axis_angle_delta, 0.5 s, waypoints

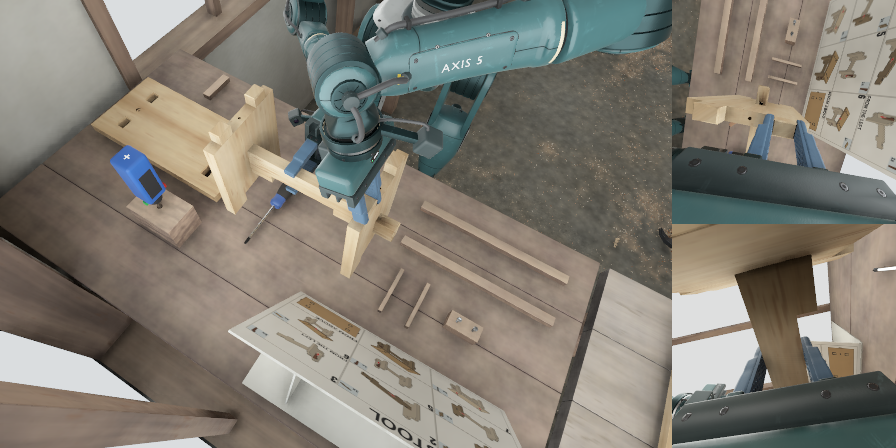R 526 -35 171, 100 1 0, 0 -1 -100, 44. L 565 118 277, -1 27 -96, 100 1 -1, 28. Base. Camera 835 196 750, -42 -19 -89, -51 86 6

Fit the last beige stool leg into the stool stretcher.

right position: 0.0 0.0 0.2; rotation: -0.75 -0.37 -0.55 0.6; gripper: 3.4
left position: -0.1 -1.0 0.1; rotation: -0.16 0.98 0.11 0.4; gripper: 1.8
base: 0.0 0.0 0.0
